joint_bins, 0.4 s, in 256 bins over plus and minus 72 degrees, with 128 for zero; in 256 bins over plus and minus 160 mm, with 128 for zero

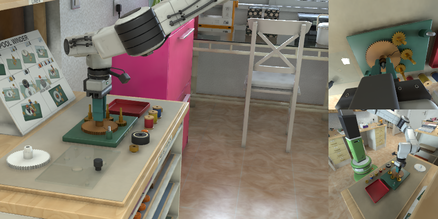R joints -54 68 106 96 -66 -77 -47, 749 2 73, 0 0 -100, 0 -100 0, 18. Torso joints 513. Base. Camera 281 1294 554, 19 -93 -32, -98 -21 3

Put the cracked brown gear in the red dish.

128 137 121 138 119 120 123 0 127 128 128 128
